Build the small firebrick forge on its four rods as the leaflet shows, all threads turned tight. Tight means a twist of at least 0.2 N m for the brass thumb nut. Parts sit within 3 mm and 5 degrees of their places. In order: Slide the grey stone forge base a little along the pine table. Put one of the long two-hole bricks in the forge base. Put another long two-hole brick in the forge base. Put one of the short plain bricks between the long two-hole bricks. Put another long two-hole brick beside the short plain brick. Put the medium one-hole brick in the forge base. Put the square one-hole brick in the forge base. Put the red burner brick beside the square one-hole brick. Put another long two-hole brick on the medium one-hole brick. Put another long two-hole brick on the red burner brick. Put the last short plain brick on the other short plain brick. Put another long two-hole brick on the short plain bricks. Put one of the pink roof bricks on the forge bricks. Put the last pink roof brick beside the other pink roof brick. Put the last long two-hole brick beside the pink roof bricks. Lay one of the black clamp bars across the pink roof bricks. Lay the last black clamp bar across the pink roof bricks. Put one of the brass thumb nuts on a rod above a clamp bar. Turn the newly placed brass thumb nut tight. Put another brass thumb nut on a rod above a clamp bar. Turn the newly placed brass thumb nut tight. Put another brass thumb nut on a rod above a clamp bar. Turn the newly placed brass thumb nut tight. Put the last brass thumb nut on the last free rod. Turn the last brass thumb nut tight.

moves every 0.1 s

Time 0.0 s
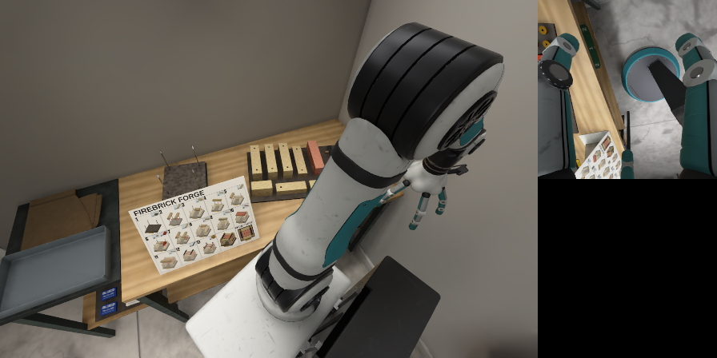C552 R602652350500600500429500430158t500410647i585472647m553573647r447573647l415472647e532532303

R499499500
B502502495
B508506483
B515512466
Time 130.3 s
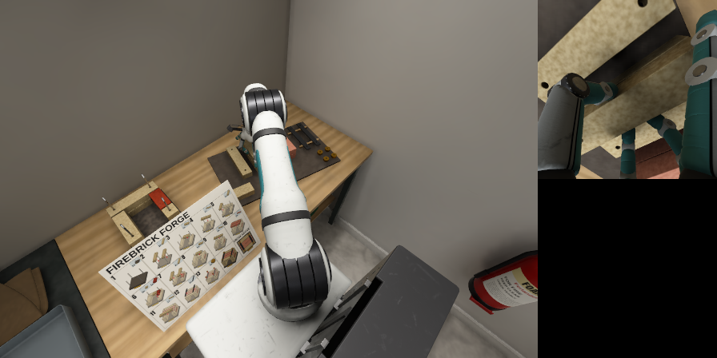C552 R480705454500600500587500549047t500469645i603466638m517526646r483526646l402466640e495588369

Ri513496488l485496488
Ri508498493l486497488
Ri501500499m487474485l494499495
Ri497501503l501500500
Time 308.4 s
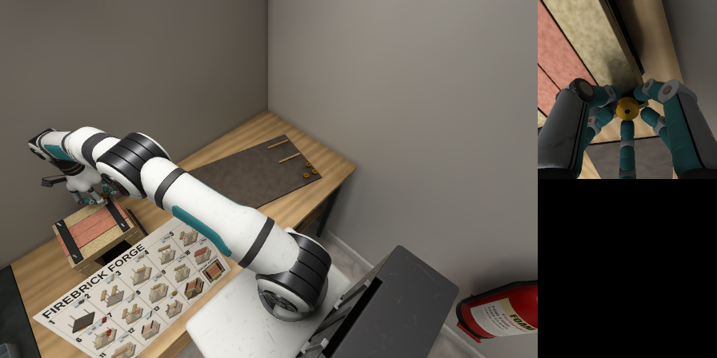C552 R351677371500600501557499582035t500474647i525492647m515520647r485520646l476492646e437584325

R502498500499446500500
R502499500500447500500
R501499499500447500500
R501499499500446500500
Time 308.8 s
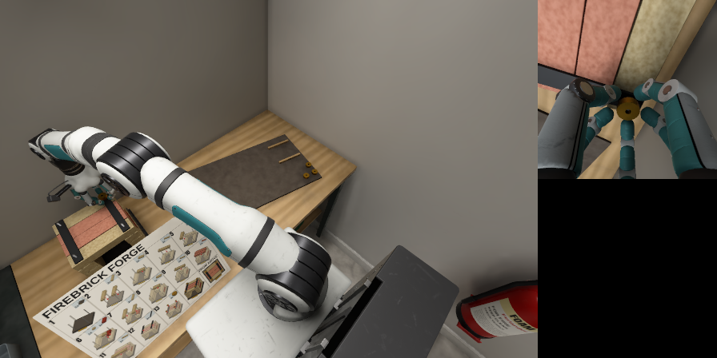C552 R351677371500600500473500596035t500474647i525492647m515520647r485520646l475492646e437584325

R502499500500446500500
R502498500499446500500
R502499500499446500500
R502499500500446500500
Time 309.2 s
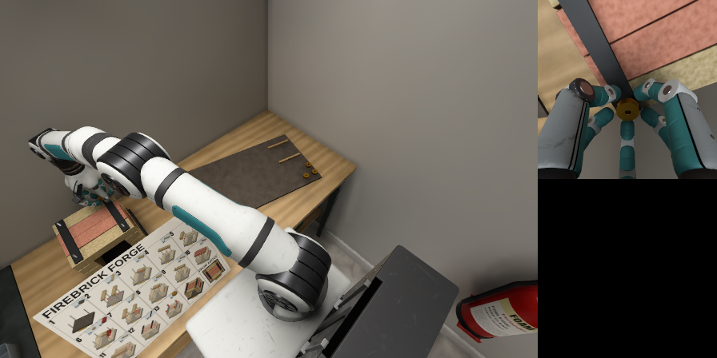C552 R351677371500600500417500556035t500474647i525492647m515520647r485520646l475492646e437584325

R502499500500446500500
R501498500500446500500
R501499500500447500500
R501499500500447500500
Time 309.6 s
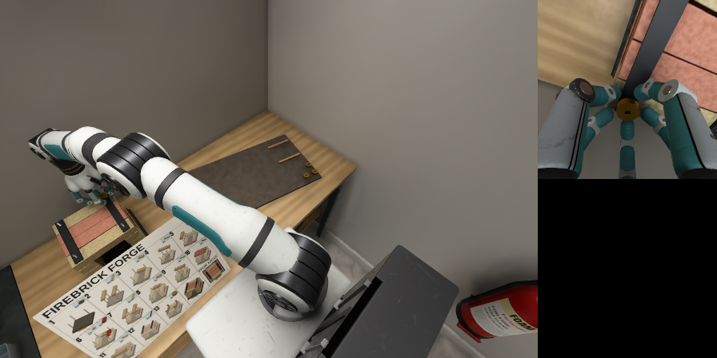C552 R351677371500600500404500471035t500474647i525492647m515520647r485520646l475492646e437584325

R502499499500446500500
R502498500500446500500
R502498500500446500500
R502499500500446500500
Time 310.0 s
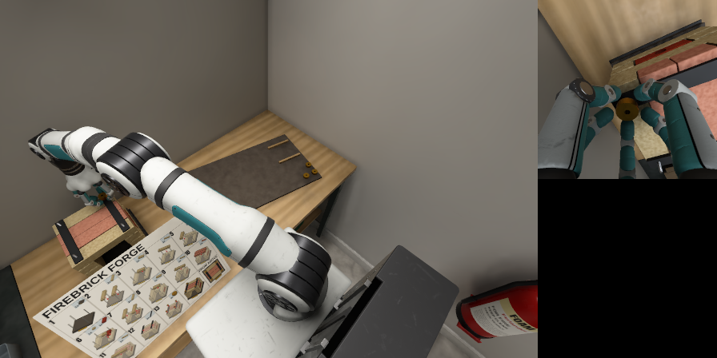C552 R351677371500600500454500411035t500474647i525492647m515520647r485520646l475492646e437584325

R502499500500446500500
R501498500500447500500
R502499500500447500500
R502499499499446500500
